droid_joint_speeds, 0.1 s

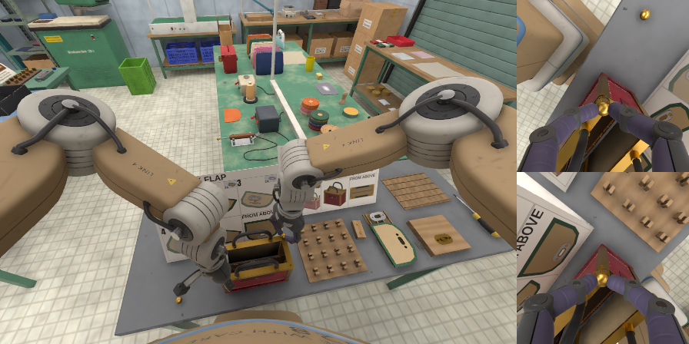R joints 94 -2 -123 90 -57 3 -44, 348 -77 166, 0 0 -100, -69 -73 0, 9, tips 0 -14 145, 0 11 146. L joints 90 0 -120 118 -63 -13 71, 234 98 165, 0 0 -100, 69 72 0, 9, tips 0 13 145, 0 -12 145. Torso joints 663. Base. Head 0 48. Camera 94 0 731, 67 0 -74, 0 -100 0

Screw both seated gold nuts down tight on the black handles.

[-0.24, 0.12, 0.37, -0.09, -0.36, -0.19, 1.90, 1.00, 0.000, 0.000, 0.000, 0.000, 0.000, 0.000, 0.19, -0.12, -0.24, 0.02, 0.31, 0.06, -1.99, 1.00, 0.000, 0.000, 0.000, 0.000, 0.004, 0.010, 0.003, 0.000, 0.000, 0.00, 0.00, 0.00]
